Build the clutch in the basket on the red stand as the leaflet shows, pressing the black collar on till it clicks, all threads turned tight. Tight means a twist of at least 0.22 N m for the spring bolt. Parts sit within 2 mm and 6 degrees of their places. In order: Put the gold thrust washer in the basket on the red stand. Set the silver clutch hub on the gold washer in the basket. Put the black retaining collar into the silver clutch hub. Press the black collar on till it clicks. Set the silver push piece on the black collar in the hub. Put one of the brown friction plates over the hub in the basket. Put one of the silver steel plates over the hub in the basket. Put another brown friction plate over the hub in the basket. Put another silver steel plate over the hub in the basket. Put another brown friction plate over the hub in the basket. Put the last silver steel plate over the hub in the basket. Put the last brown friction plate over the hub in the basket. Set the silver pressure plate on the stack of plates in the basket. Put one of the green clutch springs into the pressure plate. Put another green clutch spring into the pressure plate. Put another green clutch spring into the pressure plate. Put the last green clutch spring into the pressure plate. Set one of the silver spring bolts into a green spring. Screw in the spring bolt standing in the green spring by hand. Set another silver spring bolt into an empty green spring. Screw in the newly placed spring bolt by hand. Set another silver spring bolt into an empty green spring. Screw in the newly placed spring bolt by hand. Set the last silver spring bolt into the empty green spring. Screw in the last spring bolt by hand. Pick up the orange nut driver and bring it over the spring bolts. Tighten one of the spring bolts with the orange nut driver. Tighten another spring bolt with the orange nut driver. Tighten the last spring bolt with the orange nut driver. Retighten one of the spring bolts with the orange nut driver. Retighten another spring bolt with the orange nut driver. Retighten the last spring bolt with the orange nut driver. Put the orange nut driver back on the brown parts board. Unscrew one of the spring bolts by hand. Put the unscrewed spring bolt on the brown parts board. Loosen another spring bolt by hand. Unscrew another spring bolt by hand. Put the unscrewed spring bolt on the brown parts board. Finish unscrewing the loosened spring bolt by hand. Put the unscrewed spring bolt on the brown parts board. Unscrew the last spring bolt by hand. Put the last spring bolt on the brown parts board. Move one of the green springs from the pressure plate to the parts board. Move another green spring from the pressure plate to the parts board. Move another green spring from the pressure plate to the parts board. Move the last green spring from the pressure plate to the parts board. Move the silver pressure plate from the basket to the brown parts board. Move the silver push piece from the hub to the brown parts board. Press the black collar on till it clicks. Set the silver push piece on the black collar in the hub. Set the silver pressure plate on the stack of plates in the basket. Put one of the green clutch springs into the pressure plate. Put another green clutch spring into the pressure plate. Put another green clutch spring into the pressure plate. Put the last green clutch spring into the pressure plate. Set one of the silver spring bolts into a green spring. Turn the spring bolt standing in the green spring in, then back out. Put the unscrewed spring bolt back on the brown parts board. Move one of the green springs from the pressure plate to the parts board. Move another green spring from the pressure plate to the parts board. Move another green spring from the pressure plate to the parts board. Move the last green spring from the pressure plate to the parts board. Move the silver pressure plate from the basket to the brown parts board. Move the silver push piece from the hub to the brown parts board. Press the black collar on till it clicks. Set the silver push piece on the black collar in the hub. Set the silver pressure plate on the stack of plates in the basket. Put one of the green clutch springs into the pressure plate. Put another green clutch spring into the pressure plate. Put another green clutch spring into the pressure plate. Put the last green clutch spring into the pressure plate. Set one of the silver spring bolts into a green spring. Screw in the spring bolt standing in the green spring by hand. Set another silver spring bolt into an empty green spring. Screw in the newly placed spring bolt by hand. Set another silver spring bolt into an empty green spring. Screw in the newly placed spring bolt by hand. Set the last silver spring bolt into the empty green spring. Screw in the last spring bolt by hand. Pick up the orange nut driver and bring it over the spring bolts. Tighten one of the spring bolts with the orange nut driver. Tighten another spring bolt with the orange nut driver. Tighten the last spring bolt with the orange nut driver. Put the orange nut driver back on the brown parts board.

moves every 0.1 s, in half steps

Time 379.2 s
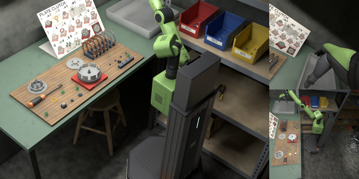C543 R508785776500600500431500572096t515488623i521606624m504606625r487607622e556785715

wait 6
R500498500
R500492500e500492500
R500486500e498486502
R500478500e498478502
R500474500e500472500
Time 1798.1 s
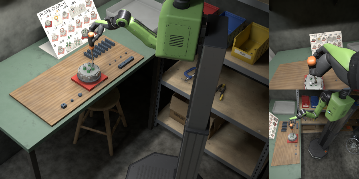C543 R457784657446579473455500589030t515523624i524568626m505567624r490543556e556788646

Rt500492500i500508500m500509501r500499502
Rt500489500i500511500m501513501r500499505
Rm501509501r500497506
Rt500496500m501504500r500498506
Rr500499505
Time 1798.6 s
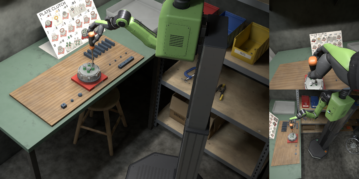C543 R457784657446579473455500589052t515513624i524580626m506580625r490540562e556788646

hold
hold
R500500500502500498500r500500501
R498500500504496494500m500501500
R496500498507492488500
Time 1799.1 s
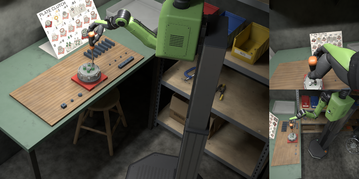C543 R457784657448581473454500589053t515513624i524580626m506580625r490540566e555788646

R496498498511488481500
R496496498515484475500
R496496498517480473500
R496496496517476475500
R496496496519474477500
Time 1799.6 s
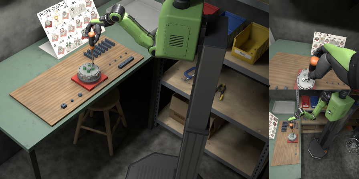C543 R457784657471593478439499579053t515513624i524580626m506581625r490540566e544787645

R496496496519472479500
R496498496519470479500
R496500496519470481500
R498498496519470483500
R498498496519468485500
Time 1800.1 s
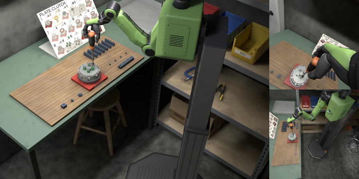C543 R457783656492599490420500560053t515513624i524580626m506581625r490540566e536786644

R498498496519468487500
R498500496519468489500
R498500496520468491500
R498500494520466493500
R498500494520466493500
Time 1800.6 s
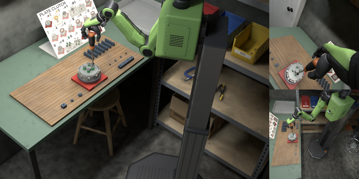C543 R457783656501600506406499534053t515513624i524580626m506581625r490540566e532785642

R500500494520466493500
R500500496520468495500
R500500496522468497500
R502502496522468497500
R502502494522468499500
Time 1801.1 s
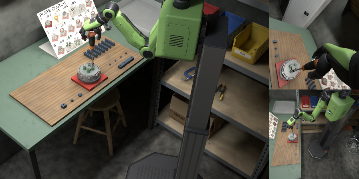C543 R457783656501597525400499505053t515513624i524580626m506581625r490540566e533786639

R502500494522468501500
R502500496524468503500
R504502496524468503500
R504502496524470505500
R504502496526470505500
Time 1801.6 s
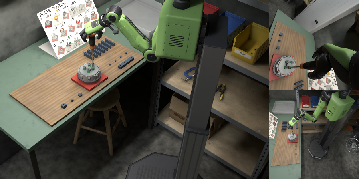C543 R457783656488589544403499477053t515513624i524580626m506581625r490540566e537788636

R504502496526472507500
R504504496525476509500
R502502496521480509500
R502502498514486505500
R502502498508492504500
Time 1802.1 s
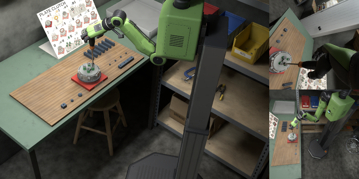C543 R457783655475579556409499460053t515513624i524580626m506581625r490540566e545790632

hold
R500500500
R498498500500500500500
hold
R500500500
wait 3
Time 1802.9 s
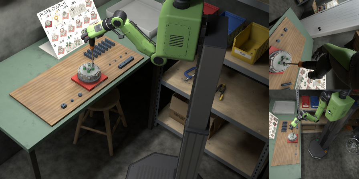C543 R457784655474578557409499459053t515513624i524580626m506581625r490540566e546790632

R500500502
hold
hold
R500500500500500500500
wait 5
Rt500505500i500495500m500495500
hold
Rt500505500i500495500
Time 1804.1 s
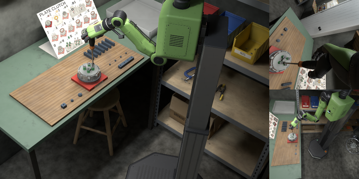C543 R457784656474578557409499459046t515516624i524577626m506577625r490540566e546790632

Rt500504500i500494500m500495500
Rt500504500i500494500
Rt500504500i500494500m500495500
Rt500504500i500494500m500496500
Rt500504500i500494500m500496500
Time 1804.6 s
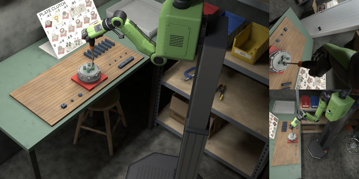C543 R457784656474578557409499459033t515522624i524568626m506571625r490540566e546790632

Rt500504500i500494500m500496500
Rt500505500i500494500m501496500
Rt500500499i500499500m501496500
Rm500495500
Rt501510498i499494498m500497499
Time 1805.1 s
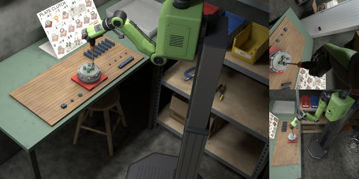C543 R457784656474578557409499459027t515522624i524564626m506565626r490540566e546790632

Rt502525494i498487496m499492497r500501498
Rt504537487i497482493m499487493r500500497
Rt504537485i497480492m499484492r500500497
Ri496479492m499483492r500500497
Rr500500497
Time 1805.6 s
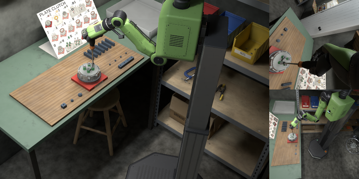C543 R457784655474578557409499459022t515527624i524563626m506565625r490540562e546790632

Rr500500497
Rr500500497
hold
Rr500501498
hold
R500498502
Rt504535486r500501499
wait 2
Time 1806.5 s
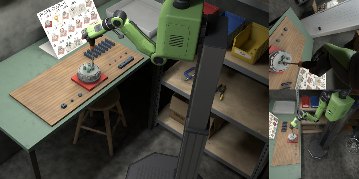C543 R457784656474578557409500459023t515527624i523563626m505565625r490542557e546790632

R500498500498502500500t503535486r500501499
R498498500494506498500
R498498502488510497500
R498496502486514495500
R498496502484516493500
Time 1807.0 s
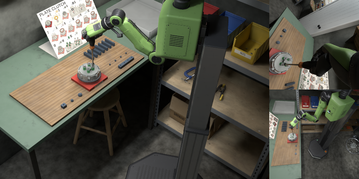C543 R457784656480582553406499465022t514527624i523563626m505565625r490543556e543789634

R496498502484516495500
R496496502484516495500
R498496502484518495500
R498498502484518497500
R498498502484518497500
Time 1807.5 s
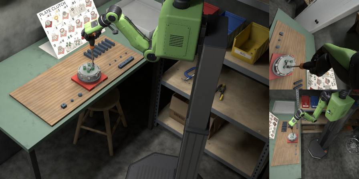C543 R457784656490590543402499480022t514527624i522563626m505565625r490543556e537788636

R498498500486518497500
R498498500486518499500
R498498500486518499500
R498498500484520499500
R498498500484520499500
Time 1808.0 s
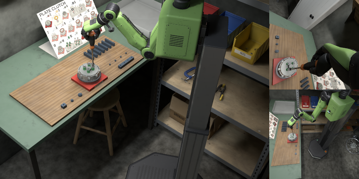C543 R456783657498595532400499496022t514526624i522562626m505565624r490543556e534786639

R498498500486518499500
R500500498490514501500
R500500498492512500500
hold
hold
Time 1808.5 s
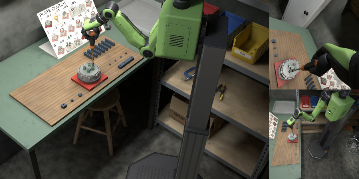C543 R457783657501597524400499508022t514526624i522562626m505565624r490543556e533786640

R498500496
hold
R498500496498500500500
hold
hold
R500500496
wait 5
Rt503536485m501485494
R500500494
hold
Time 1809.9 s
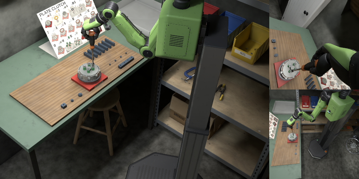C543 R456783657501597524400499508022t513526624i522562626m506565624r490543556e532786640

R500500494
hold
hold
R500500496496504500500
R500500498494508500500
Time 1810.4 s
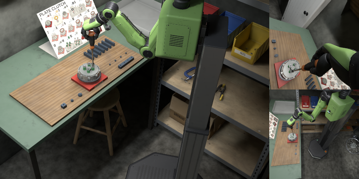C543 R456783657501597523400499509022t512527624i522562626m507565624r490543556e533786640

R500500498492512500500t506535486
R498500498488516501500
R498500498488518501500
R498500498488518501500
R500500498488518501500
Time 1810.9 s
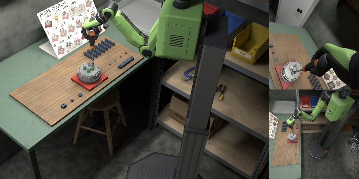C543 R456783657502599514402499522022t512527624i522562626m507565624r490543556e532785641

R500500498488518503500
R500500498488518503500
R500500498490516503500
R500500498492514502500
R500500498492510502500t507536486m498484494
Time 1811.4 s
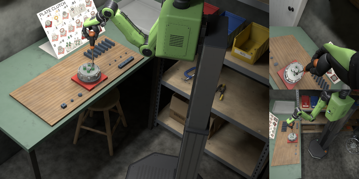C543 R456783657501600505407499536022t512527624i522561626m507565624r490543556e532785643

hold
R498500496498502500500
hold
hold
hold
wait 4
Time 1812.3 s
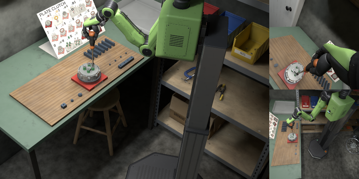C543 R456783657501600504408499538022t513526624i522562626m505565624r490543556e532785643

R498500496496504502500
R500500496494508502500
R500500496492512504500
R500502498490516505500
R500502498488518505500
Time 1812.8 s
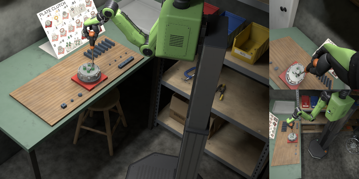C543 R456783657498600498412499547022t513526624i522562626m505565624r490543556e532785643

R500502498488518505500
R500502498488518507500t506536485m501486495
R500502498488518507500
R500502498488518507500
R500500498490516509500
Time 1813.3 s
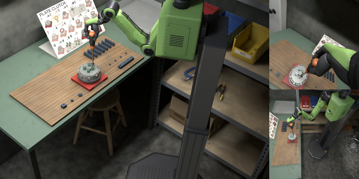C543 R457783657492599490420500560022t513526624i522562626m506565624r490543556e534785644

R500500498492514506500
R500502498492510504500
hold
R498500496498502502500
hold
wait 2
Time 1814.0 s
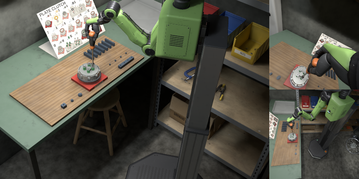C543 R456783657488598487424500565022t513526624i522562626m506565624r490543556e535785645

R500502496496504502500
R500502496494508504500
R500502496492512508500
R500502498491514511500
R502502498489516511500
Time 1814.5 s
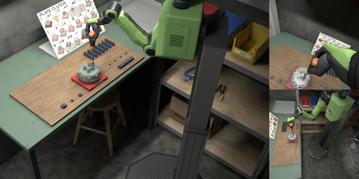C543 R457783657483597484429499571022t513527624i522562626m506565624r490543556e538786645

R502502498489518511500
R502502498489516513500
R500502498489516513500
R500502498489516513500
R500502498489516515500
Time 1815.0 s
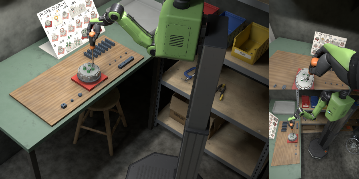C543 R457783657471593478440500580022t513527624i522561626m506565624r490543556e542787645

R502502498489514515500
R502502498489514517500
R502502498489512517500
R502504498489512517500
R502504500491512519500
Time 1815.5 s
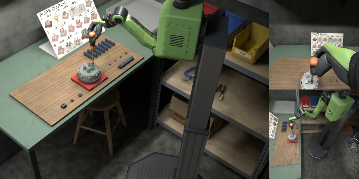C543 R457783657456586475450500587022t512527624i522561626m506565624r490543556e549788646

R502504500491510519500
R502504500491508515500
R500502500493506510500t508536485
R500502500
hold
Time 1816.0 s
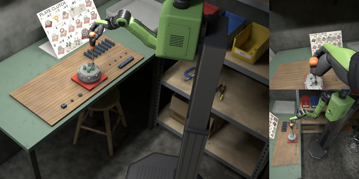C543 R457783657446579473455500589022t512527624i522562626m506565624r490543556e556788646

R498502500500500502500
hold
Rt509535485i498480491
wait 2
Rt504519494i499490496m499492498
Rt499500500i499500500m500499500
Rt500499500i499502500m500501500
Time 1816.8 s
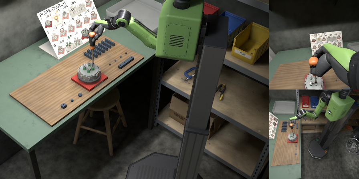C543 R457783657446579473455500589023t513526624i524562626m506566624r490543556e556788646

Rt500498500i499503500m500503500
Rt500497500i500504500m500504500
Rt501493500i500511500m500508501r500499502
Rt502488500i500516500m500514501r500499505
Rt502491500m500510501r500499505
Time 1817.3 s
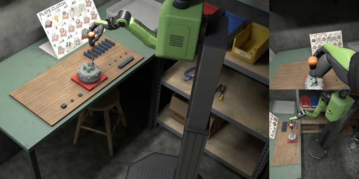C543 R457784657445579473455500589042t513518624i523574626m506576625r490542558e556789646

Ri501507499m500505500r500499506
Rr500499505
Rr500499504
hold
R500500500500500498500
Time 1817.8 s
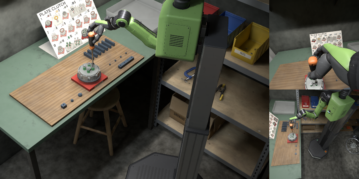C543 R457784657445579473455500589053t514512624i524581625m506580625r490540565e556788646

R500500500504498494500r500500501
R498498498507492488500
R496496498511488481500
R494496498515484475500
R494496498517478473500
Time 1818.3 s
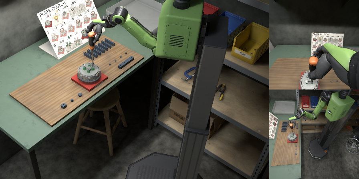C543 R457783657460588476447499585053t514512624i524581625m506581625r490540566e549788646

R496498496519476473500
R496498496519474475500
R498496496519472479500
R498498496519472481500
R498498496517470481500
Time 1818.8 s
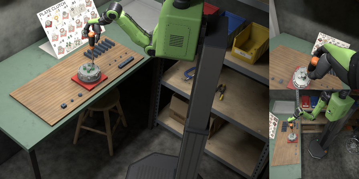C543 R457783656484597484428499569053t514512624i524581625m506581625r490540566e539786645

R496498496519468483500
R496500496519468485500
R498500496519468487500
R498498496519468489500
R498498496520468491500
